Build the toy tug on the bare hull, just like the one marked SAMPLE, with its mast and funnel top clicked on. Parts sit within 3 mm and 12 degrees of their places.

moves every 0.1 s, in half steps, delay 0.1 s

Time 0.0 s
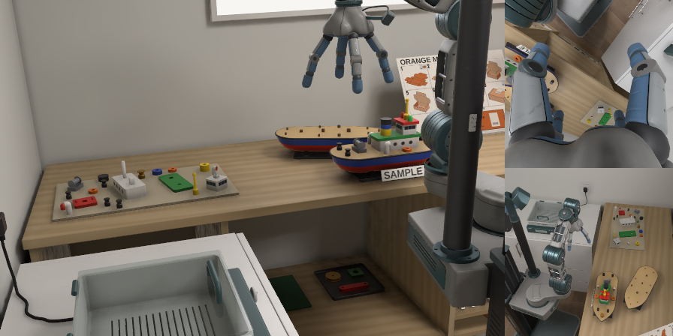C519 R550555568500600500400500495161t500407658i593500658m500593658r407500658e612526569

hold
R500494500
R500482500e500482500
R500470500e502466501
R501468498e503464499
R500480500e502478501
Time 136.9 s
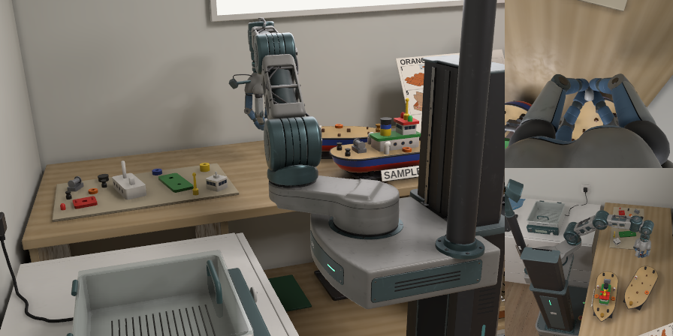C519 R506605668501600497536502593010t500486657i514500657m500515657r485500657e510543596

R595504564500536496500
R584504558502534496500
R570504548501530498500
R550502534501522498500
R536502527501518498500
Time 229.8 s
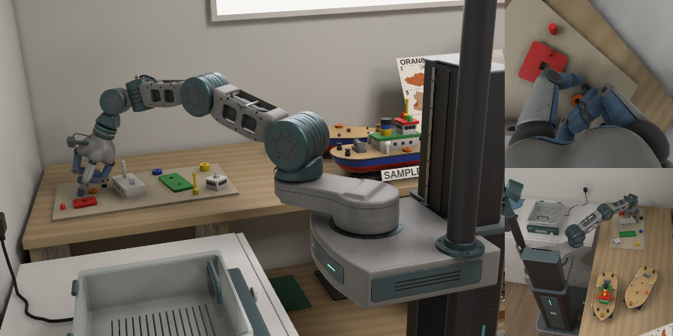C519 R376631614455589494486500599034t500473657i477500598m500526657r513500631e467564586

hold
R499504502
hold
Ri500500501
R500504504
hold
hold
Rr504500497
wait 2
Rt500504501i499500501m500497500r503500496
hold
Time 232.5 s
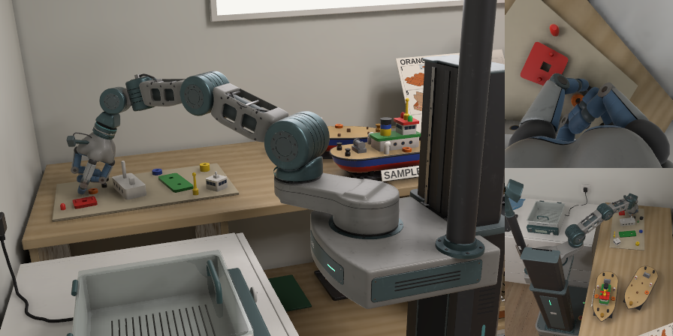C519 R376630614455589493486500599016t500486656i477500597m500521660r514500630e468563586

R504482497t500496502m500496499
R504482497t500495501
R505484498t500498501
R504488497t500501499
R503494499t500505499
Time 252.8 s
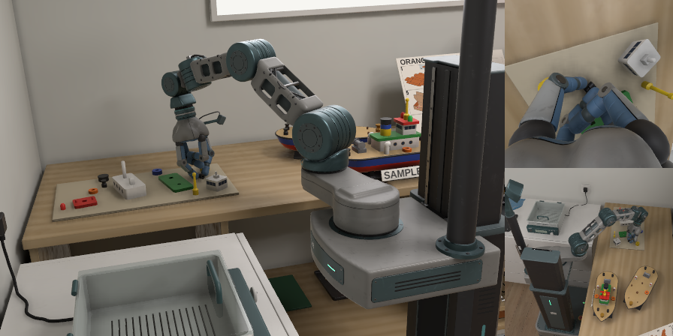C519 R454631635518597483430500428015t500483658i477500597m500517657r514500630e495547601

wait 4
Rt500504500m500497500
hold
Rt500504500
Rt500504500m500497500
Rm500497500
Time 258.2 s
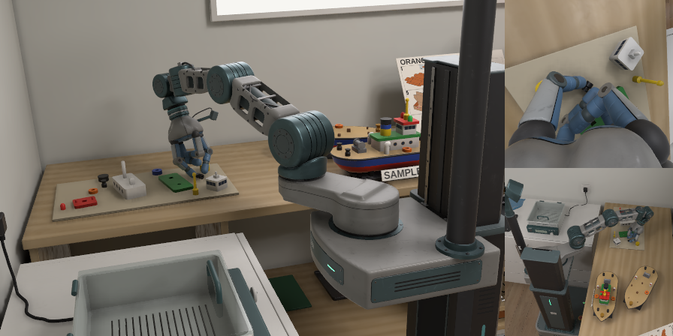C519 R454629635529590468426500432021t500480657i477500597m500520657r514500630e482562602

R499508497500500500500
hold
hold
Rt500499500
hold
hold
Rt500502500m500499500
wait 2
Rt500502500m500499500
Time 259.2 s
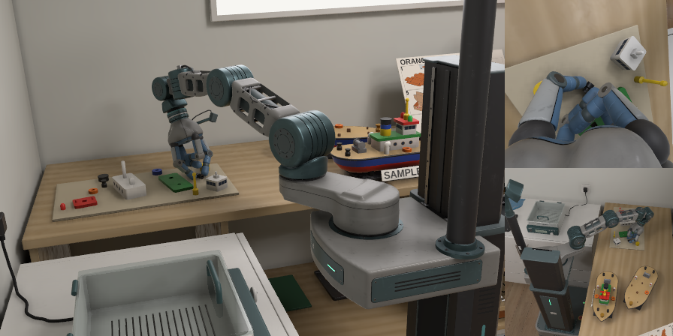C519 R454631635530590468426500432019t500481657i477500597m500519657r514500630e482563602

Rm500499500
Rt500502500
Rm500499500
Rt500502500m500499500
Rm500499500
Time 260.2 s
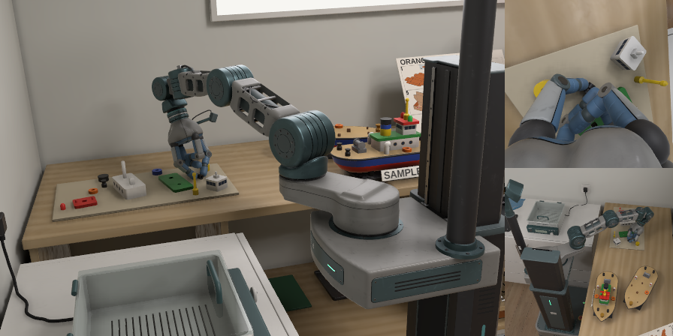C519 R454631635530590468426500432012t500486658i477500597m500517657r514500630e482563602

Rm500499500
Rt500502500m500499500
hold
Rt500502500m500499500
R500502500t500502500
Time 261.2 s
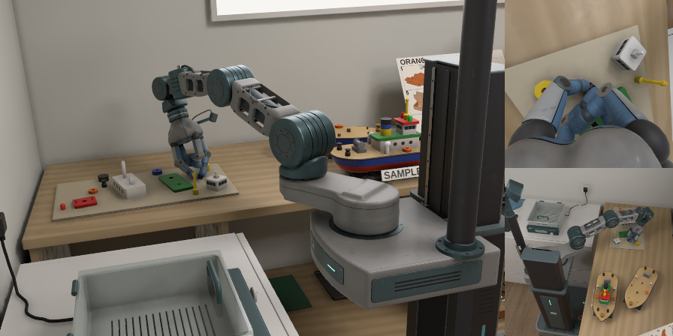C519 R454631635530590468426500432010t500488658i477500597m500517658r514500630e482563602

hold
Rt500498500m500499500
Rt500497501
Rm500499500
Rt500497502m500499500
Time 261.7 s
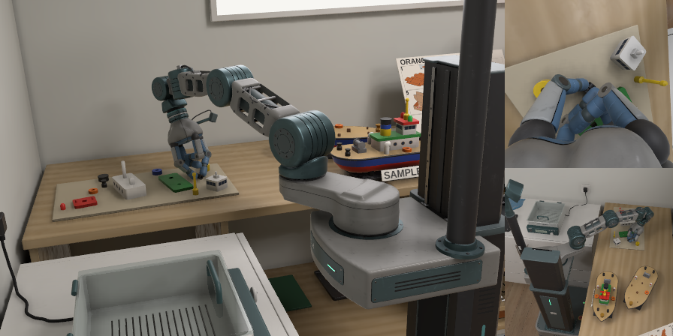C519 R453631635530590468427500432011t500486658i477500597m500516658r514500630e482563602

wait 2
Rt500503500m500499500
hold
R502502501
hold
Rt500501499m500499500
hold
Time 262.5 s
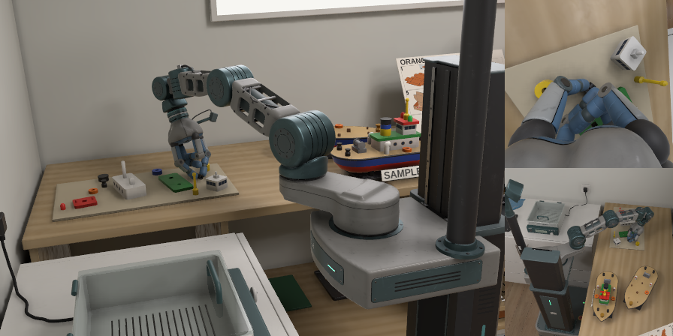C519 R454631635530590468426500432010t500488658i477500597m500516658r514500630e482563602

hold
hold
R500502500t500502499
hold
hold
hold
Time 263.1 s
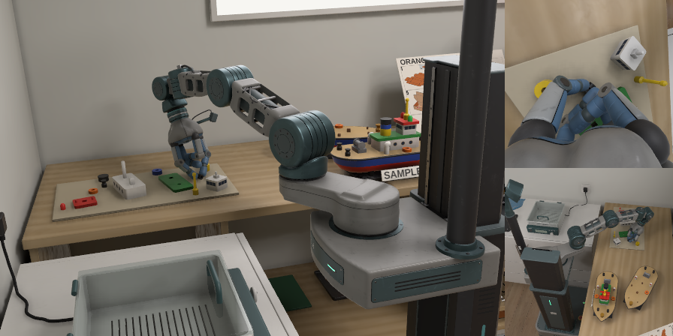C519 R454631635529590468426500432009t500488658i477500597m500516658r514500630e482563602

R505502503500502500500
R510502508
R514502512500504500500t500502500
R518504517500504500500t500502500
R521504521500506500500
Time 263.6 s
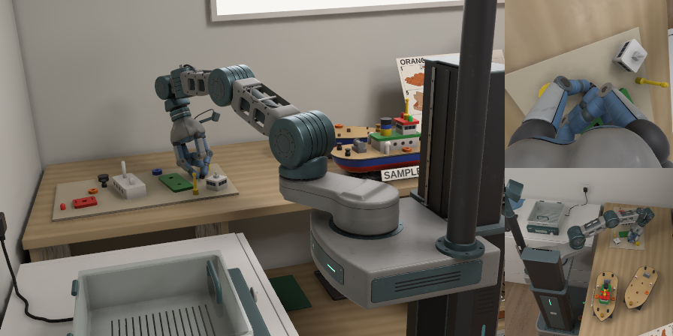C519 R455630636529590467425500434009t500490658i477500597m500518659r514500630e483563603

R521504521501506498500
R518504517501504498500
R515504515m500498499
R512502511507502504500
R507500504513502510500
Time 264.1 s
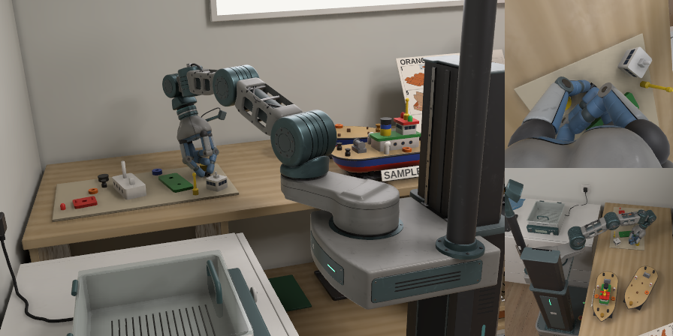C519 R459630640528590467423500436011t500491658i477500597m500520660r514500630e485563606

R502498501515502510500m500496499
R504496497514502512500e566458514
R507496492516502516500
R508494486520500518500t500501499e561448472
R506494489520500518500e547444464
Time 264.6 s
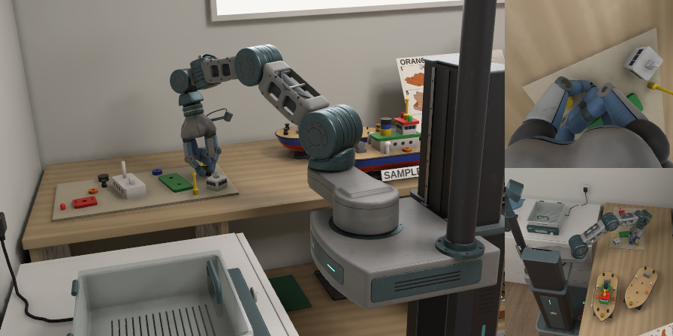C519 R460630640515597482423500437009t500490658i477500597m500518659r514500630e503549605

R505494491524500522500e554436457
R510494490535500531500e577430444
R514494487544500536500
R513496484548500538500
R511500483548500538500
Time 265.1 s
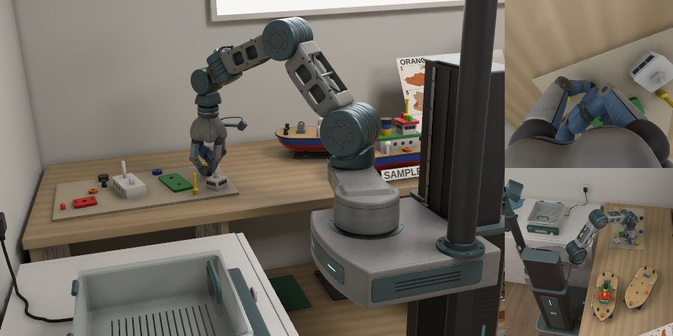C519 R462629638491599511423500437008t500491657i477500597m500517659r514500630e517535594

R513502484548500538500
R512504486543500538500
R509508489541500534500
R506510489536500529500
R506510490531500526500
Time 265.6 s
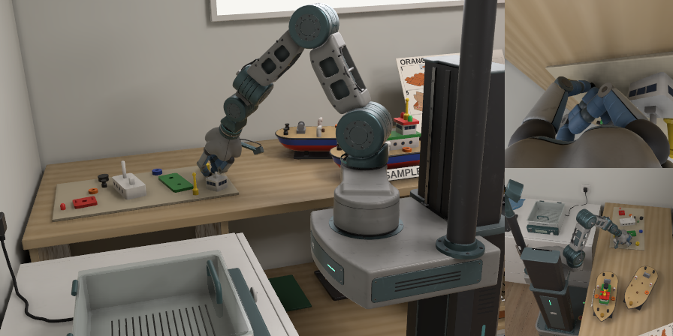C519 R464630636461579548423500436007t500491657i477500597m500517659r514500630e532526580

R504508493522500519500
R500504496510500510500
R498502499
hold
hold
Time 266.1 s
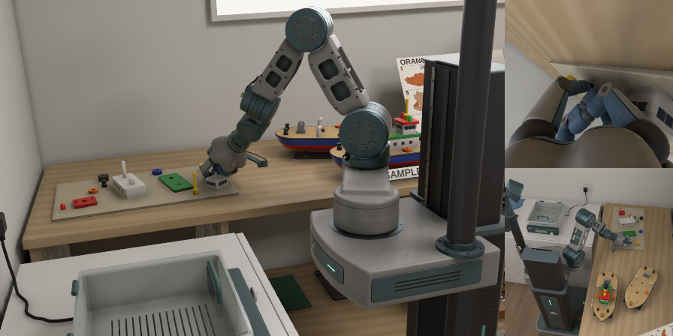C519 R464630635452567557423500436007t500491657i477500597m500517659r514500630e529528578

hold
Rt500498500m500501500
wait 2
Rt500498500m500501500
Rm500501500
Rt500498500m500501500
Rt500498500m500501500
Rm500501500
Rt500498500m500501500
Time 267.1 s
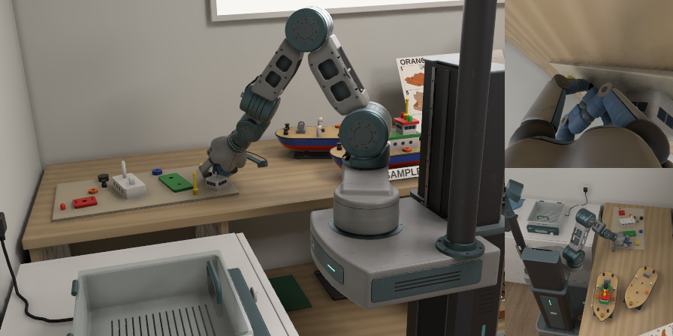C519 R464631635452567557423500436014t500487657i477500597m500519659r514500630e529528578

Rm500501500
Rt500498500m500501500
Rt500498500m500501500
R500498500t500496499m500503500r503500497
R501492498
R502486496t500496500m500503500
R503482495t500494501m500503500
R505482496499500497500t500493501
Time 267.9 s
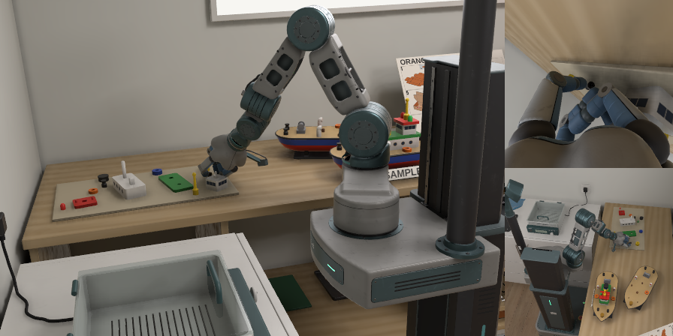C519 R464629634452567557423500436022t500481656i477500597m500522659r514500630e531527577

R500488500494500494500t500494501m500503500
R496494503487500491500m500503500
R492496507477502483500
R491496509471502477500m500502499
R487494511465502472500
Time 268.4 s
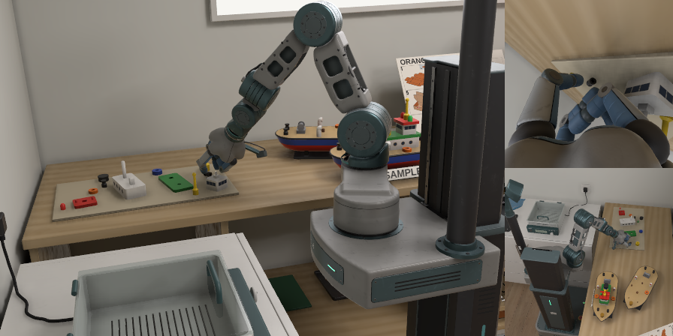C519 R464626634460577549422500437034t500474657i477500597m500526659r514500630e534525579

R486494513458502468500m500500499
R485494515457502467500
R485494515457502467500
R485496515457502467500
R485498515457502467500e426556564
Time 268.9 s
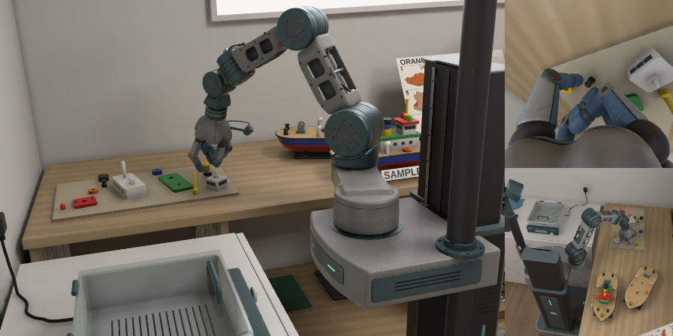C519 R461625637487598516421499439034t500474657i477500597m500527658r514500630e520531590

R488498514462502470500
R491500511469502474500
R492502507476502482500
R494502506483502486500
R500502504490500492500
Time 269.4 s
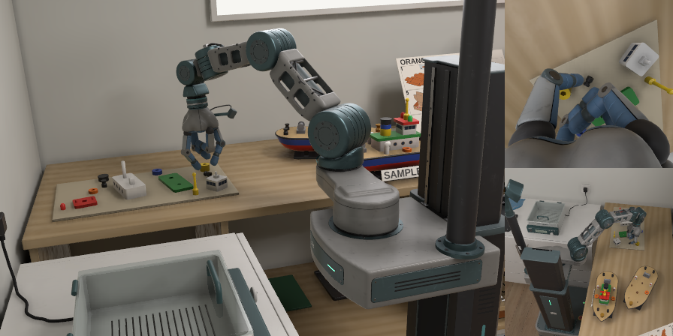C519 R459625639508599488420500440034t500474657i477500597m500527658r514500630e507542601

hold
hold
hold
hold
Rt500504500m500497500
hold
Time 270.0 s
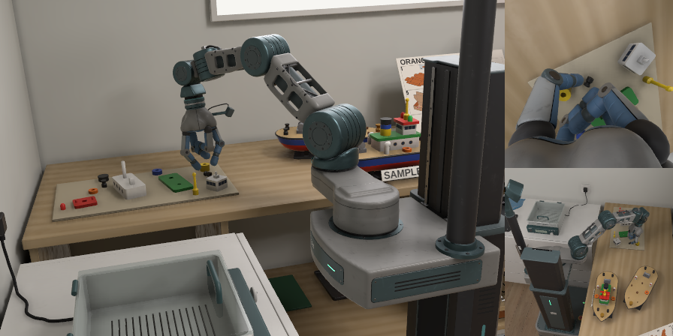C519 R459625639512598484420500440033t500474657i477500597m500526658r514500630e504545603

Rt500504500
Rt500503500m500497500
Rm500497500
Rm500496500
Rt500501500
hold
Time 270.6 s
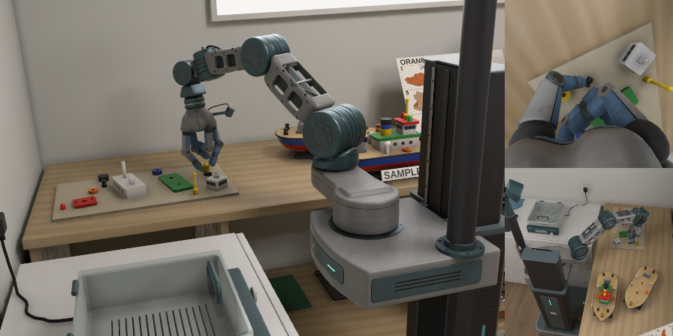C519 R459625639512598484420500440023t500479657i477500597m500522658r514500630e504545603

hold
R500500500500498500500
R500502500500494500500
R501504498499488502500
R501506498499484502500
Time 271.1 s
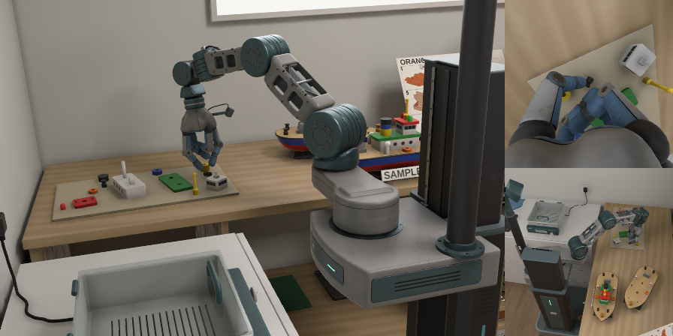C519 R459625639512598484423499436021t500480657i477500597m500520658r514500630e504545603

R503508499496480503500
R501510498496478503500
R501510498498480504500
R502508496499482502500
R503504499499486502500
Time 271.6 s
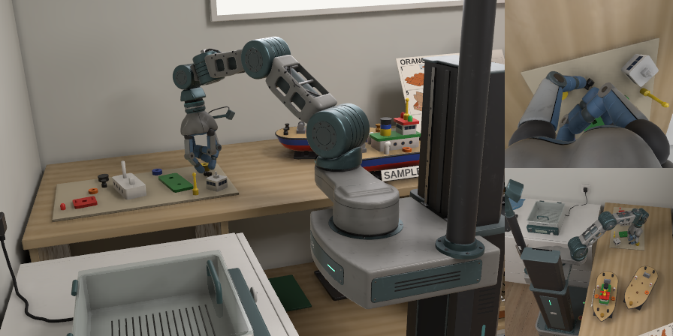C519 R459627639512598484435496424021t500480657i477500597m500520658r514500630e505547604

R500504500499490502500
R500510500
R500518500
R500514500
hold
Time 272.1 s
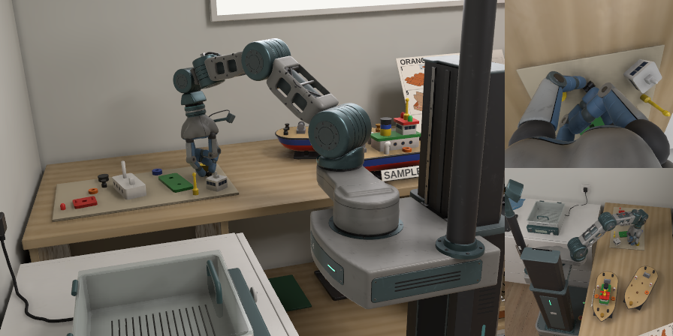C519 R459630638513598484439495421021t500480657i477500597m500520658r514500630e505548604

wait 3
Rt500504501m500497500
hold
hold
Rt500504500m500497500
Rt500504500m500497500
hold
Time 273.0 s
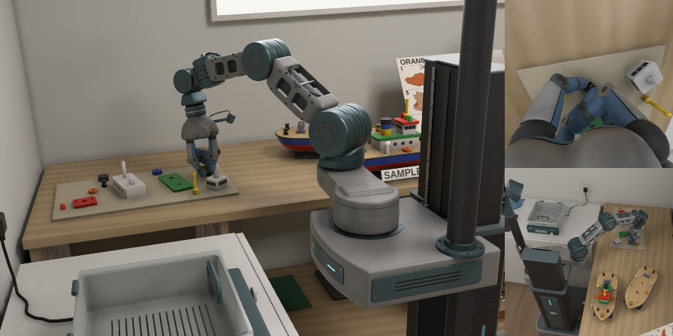C519 R460630639513598485439496421014t500484659i477500597m500517658r514500630e505548604

Rt500504500m500497500
Rt500506499m500497500
Rt500507498
Rt500507496
Rt500503497m500496499
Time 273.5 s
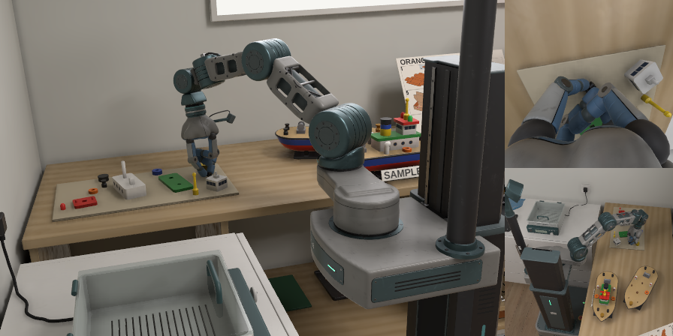C519 R460630639513598485439496421008t500489659i477500597m500515659r514500630e505548604

Rt500499499m500494498
Rt500497499
R504502500500504500500t500497500m500493497
R506502501499510497500m500493497
R512500502497516496500t500502500
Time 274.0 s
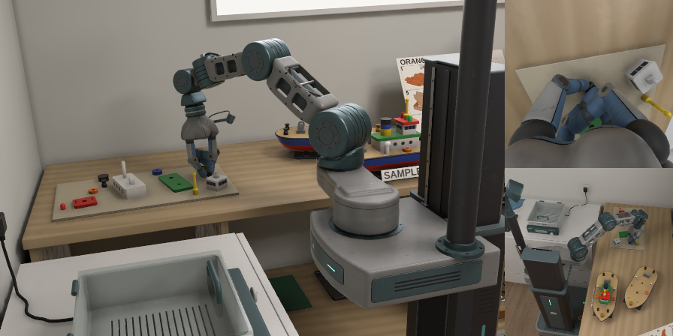C519 R459630638513598485439495421009t500486657i477500597m500514659r514500630e505548604

R514500503497520496500
R519502503497524496500
R519502503496526495500
R519502503496528495500t500503499m500499499
R521502503496530495500t500505499
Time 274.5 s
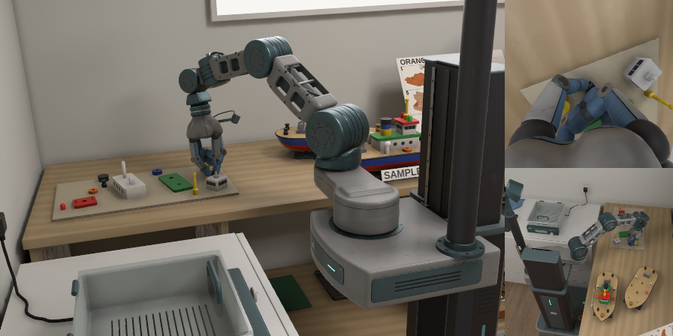C519 R463630639513597480424496435007t500486658i477500597m500512658r514500630e506547606

R523502504494530494500t500506499
R521502503494528494500t500506498m500497498
R520502502496528495500t500505498m500494497
R520502502496528495500t500503497
R517502502496524495500
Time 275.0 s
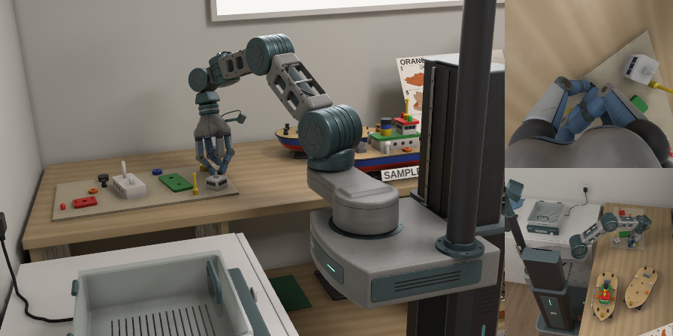C519 R468630640510596473410498457007t500490658i477500597m500516659r514500630e508545608

R514502503497518496500
R512502502497514496500
R511502501497512496500
R504502500
hold
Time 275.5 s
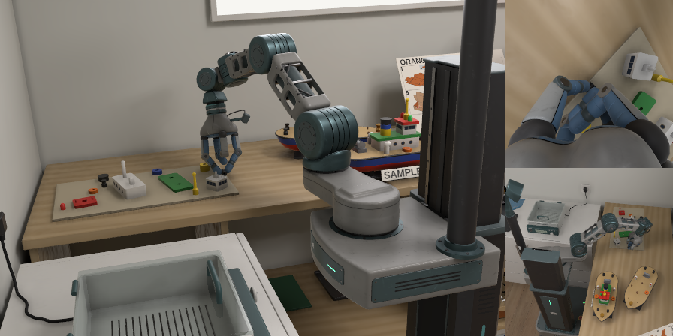C519 R472630640508595469404500473007t500490656i477500597m500515659r514500630e509545610

hold
hold
hold
Rt500496500m500503500
hold
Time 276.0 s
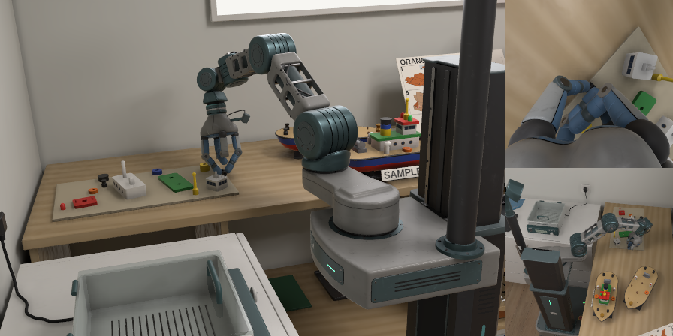C519 R472630640508595468403500474007t500490656i477500597m500515659r514500630e509545610

hold
Rt500497500m500502500
Rt500499500
Rm500501499
Rm500499499
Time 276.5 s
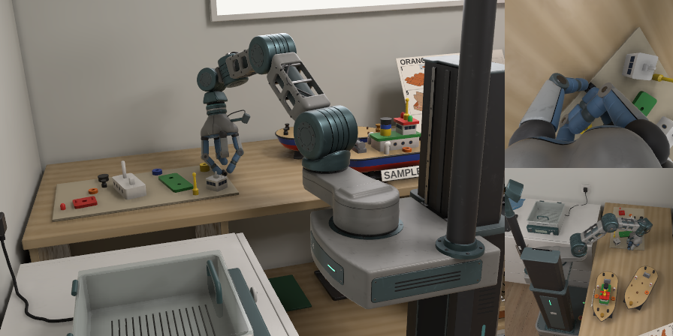C519 R472631640509594468404500474013t500485656i477500597m500517658r514500630e509545610

hold
Rm500498500
Rt500500501
Rt500499501m500500501
hold
